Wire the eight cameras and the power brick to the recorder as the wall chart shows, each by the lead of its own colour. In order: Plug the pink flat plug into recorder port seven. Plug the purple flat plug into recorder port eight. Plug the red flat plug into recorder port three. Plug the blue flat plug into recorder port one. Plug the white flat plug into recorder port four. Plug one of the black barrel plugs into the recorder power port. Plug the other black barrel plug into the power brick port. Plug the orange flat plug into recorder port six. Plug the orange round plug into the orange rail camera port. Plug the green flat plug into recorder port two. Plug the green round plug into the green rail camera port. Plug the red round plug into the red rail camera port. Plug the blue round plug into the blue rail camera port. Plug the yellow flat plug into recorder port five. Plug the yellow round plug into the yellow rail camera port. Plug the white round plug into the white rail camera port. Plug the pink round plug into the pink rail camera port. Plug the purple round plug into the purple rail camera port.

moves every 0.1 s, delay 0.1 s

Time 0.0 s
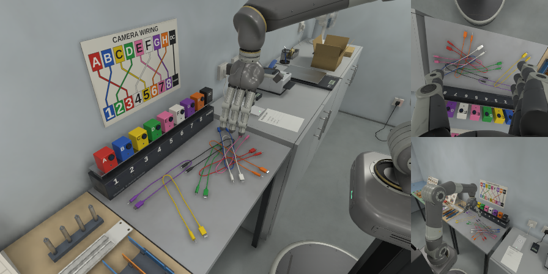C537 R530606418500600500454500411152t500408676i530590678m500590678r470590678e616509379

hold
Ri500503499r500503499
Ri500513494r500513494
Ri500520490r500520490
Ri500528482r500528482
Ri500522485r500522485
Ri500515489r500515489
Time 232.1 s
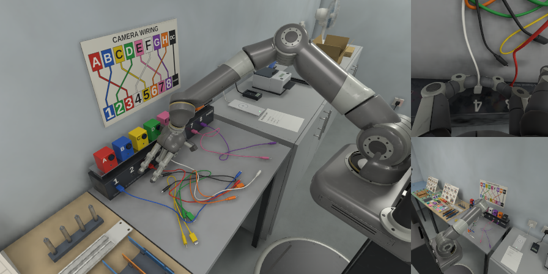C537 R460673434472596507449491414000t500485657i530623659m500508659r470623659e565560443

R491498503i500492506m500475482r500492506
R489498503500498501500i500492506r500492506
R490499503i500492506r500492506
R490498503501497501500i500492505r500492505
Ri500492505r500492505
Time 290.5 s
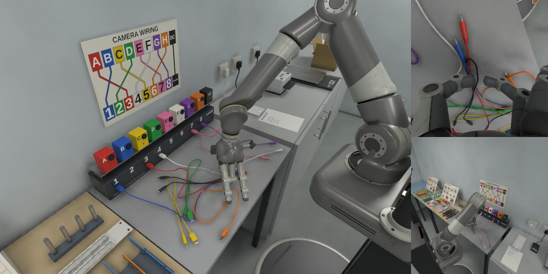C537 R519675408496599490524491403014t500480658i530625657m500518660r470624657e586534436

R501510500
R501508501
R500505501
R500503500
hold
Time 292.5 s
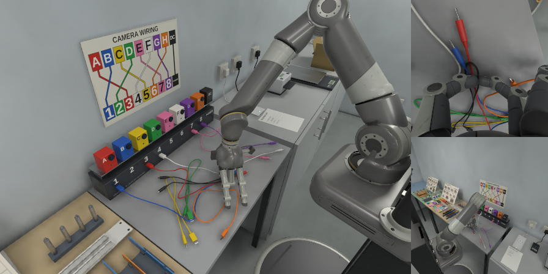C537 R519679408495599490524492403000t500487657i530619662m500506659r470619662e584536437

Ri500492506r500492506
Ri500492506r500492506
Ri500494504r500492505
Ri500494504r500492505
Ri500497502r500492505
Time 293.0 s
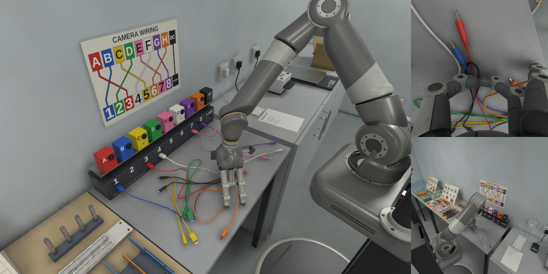C537 R519679408495599490524492403000t500488657i530608670m500506659r470607670e584536437

Ri500496502r500492505
Rr500492504
hold
R500498500i500495502r500496502
R499492500i500494503r500496502
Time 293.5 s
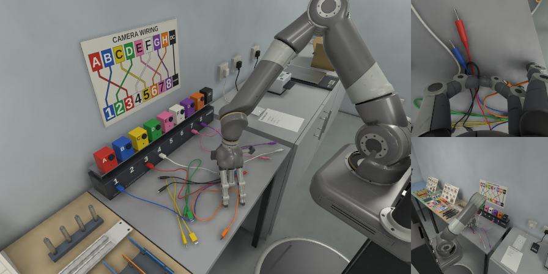C537 R519678408495599490524491403000t500488657i530604672m500506659r470598675e584536437

R498486499i500494503
R498481499500501500500i500494503
R498479500
R497477500500501500500i500496502
R496475500500502500500
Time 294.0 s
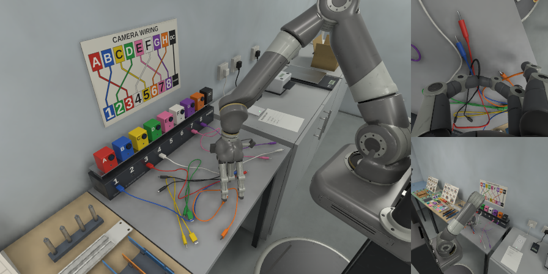C537 R517668408495599490522492403000t500488657i530596676m500506659r470595676e590531434

R496474500500502500500
R496472500500502500500i500499500
R495471500500502499500
R494470501499503499500
R494469501499503500500
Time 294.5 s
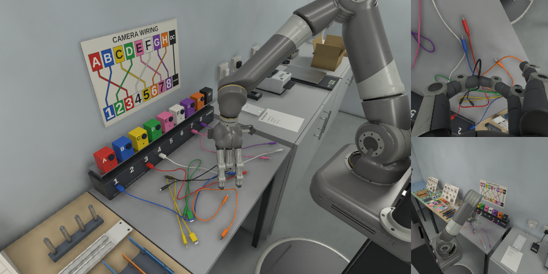C537 R515652408495599491518492402000t500488657i530594676m500506659r470595676e597524429

R495469502500503500500
R495469502500503500500
R494468502500503500500
R495469504500503499500
R496470505500503499500
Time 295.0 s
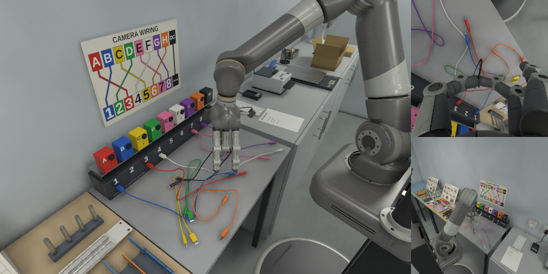C537 R512632410494599491512492401000t500488657i530594676m500506659r470595676e603519423

R496472505500504500500
R497475504500503500500
R497480503500502500500
R498487503
hold
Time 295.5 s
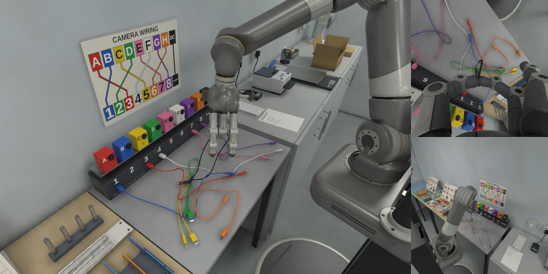C537 R510622412493599491508492401000t500488657i530594676m500506659r470595676e606516418

R500499500
Re499502505
hold
R500500501499501500500
hold
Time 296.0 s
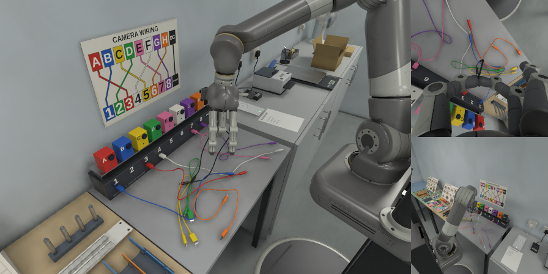C537 R510622412493599491507491401000t500488657i530594676m500506659r470595676e606516419

hold
R499494500500501500500
R497487500500503500500
R495482500500504500500
R493480501500504500500
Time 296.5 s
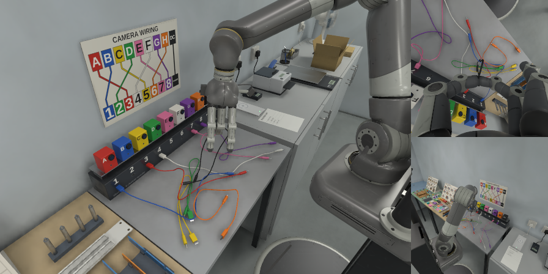C537 R509617412493599491503491400000t500488657i530594676m500506659r470595676e607515418

R492477501500505500500
R492476500500505499500
R492474501500506499500
R492473502500506500500
R494471503500507500500
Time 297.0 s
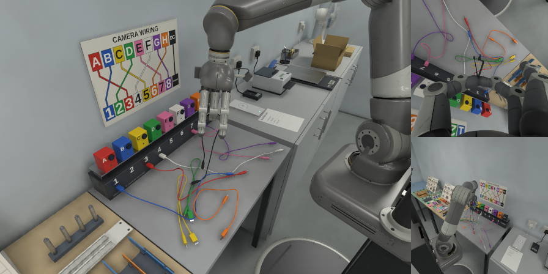C537 R504603412492599492493491401000t500488657i530594676m500506659r470595676e606514414

R496470504500508500500
R497471506500509500500
R499472507500509500500
R500474506500508500500
R500475506500508500500
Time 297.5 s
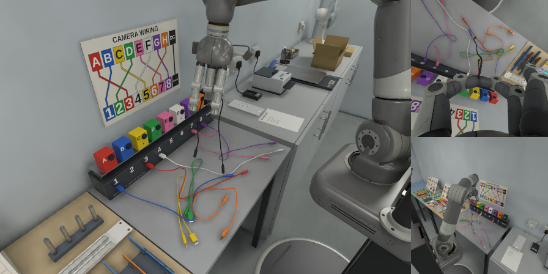C537 R503587415491599493477491403000t500488657i530594676m500506659r470595676e607512409

R500477506501507499500
R500479506500507499500
R500482505500506500500
R500486504500504500500
R500492502
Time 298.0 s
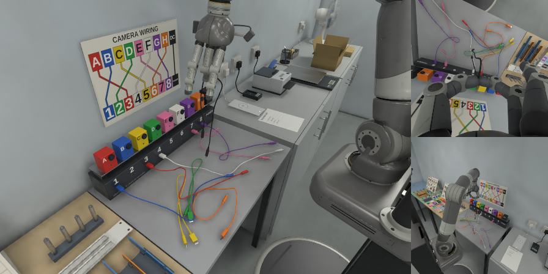C537 R503576418490599494465491407000t500488657i530594676m500506659r470595676e607511407

hold
hold
hold
hold
hold
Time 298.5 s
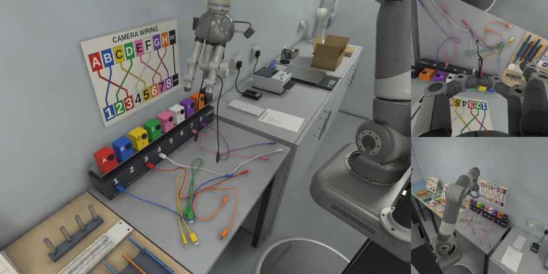C537 R503575419490599494465491407000t500488657i530594676m500506659r470595676e607511407

hold
hold
hold
hold
hold
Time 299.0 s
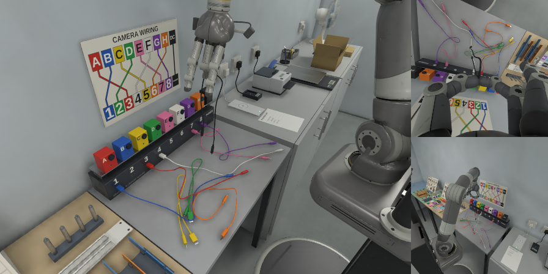C537 R503575419490599494465491407000t500488657i530594676m500506659r470595676e607511407

hold
R504501505500501500500
R509502512
R514503518500502500500
R516504522
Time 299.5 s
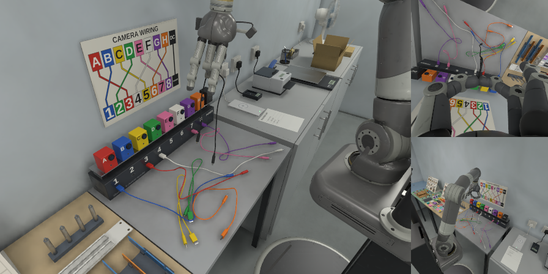C537 R506576423490599494463491407000t500488657i530594676m500506659r470595676e609511405

R517504524500502500500
R519505526500502500500
R520505527500502500500
R520505527500503500500e509499499
R520505528
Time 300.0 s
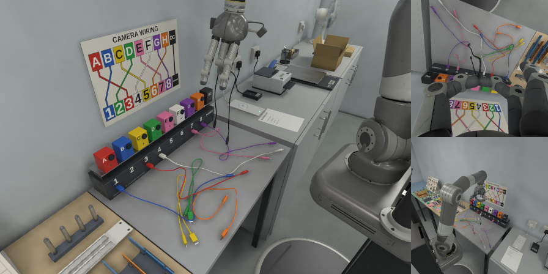C537 R517579438489599495459491409000t500488657i530594676m500506659r470595676e615509403

R521506528500502499500
R521506528500503499500
R521505529500503500500
R522505530500502500500
R523506531500502500500
